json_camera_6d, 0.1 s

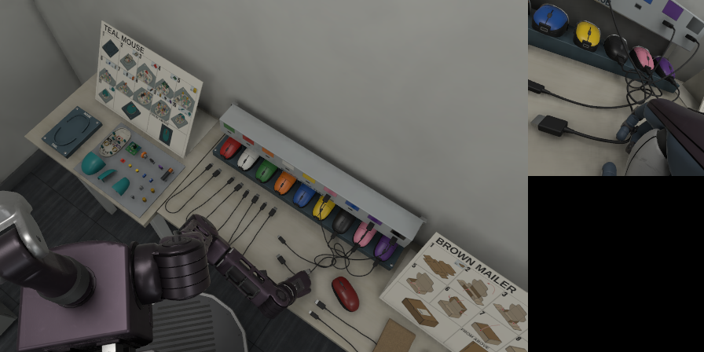R 93 311 1283, -7 20 98, 90 -42 15, 16, tips 14 20 91, 14 60 92, 6 36 61, -8 34 53, -18 33 48. Base. Camera 1293, 2 -43 -90
{"arm": {"position": [0.093, 0.311, 1.283], "rotation": [-0.437, -0.887, 0.147, 0.896, -0.417, 0.150], "gripper": 0.016, "thumb": [0.014, 0.020, 0.091], "index": [0.014, 0.060, 0.092], "middle": [0.006, 0.036, 0.061], "ring": [-0.008, 0.034, 0.053], "little": [-0.018, 0.033, 0.048]}, "base": [0.000, 0.000, 0.000]}

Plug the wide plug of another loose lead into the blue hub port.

{"arm": {"position": [0.094, 0.310, 1.283], "rotation": [-0.445, -0.884, 0.144, 0.894, -0.432, 0.116], "gripper": 0.023, "thumb": [0.014, 0.015, 0.091], "index": [0.014, 0.064, 0.091], "middle": [0.006, 0.037, 0.061], "ring": [-0.008, 0.034, 0.054], "little": [-0.018, 0.033, 0.050]}, "base": [0.000, 0.000, 0.000]}
